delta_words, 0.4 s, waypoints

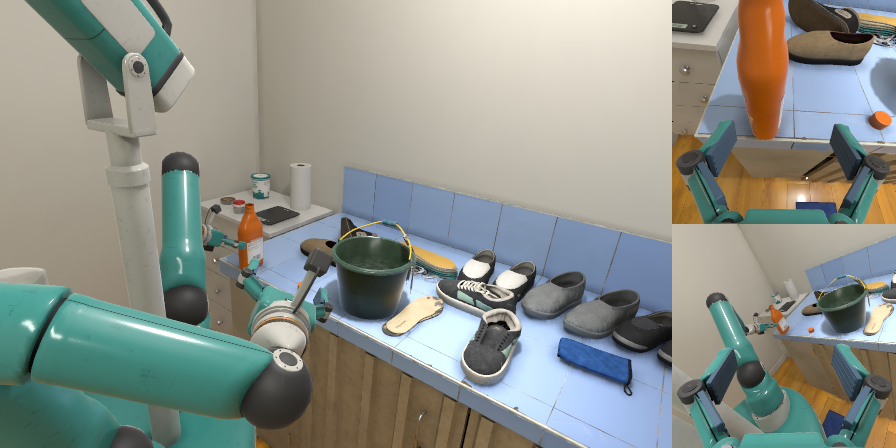R -59 308 538, -6 7 100, 91 42 2, 96. L -324 607 1311, 58 48 66, 77 -6 -64, 96. Camera 744, 2 37 93, 100 -5 0

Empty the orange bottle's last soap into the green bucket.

R right 0 tipaway 0 L left 16 down 12 away 24 tipaway 4 ccw 2
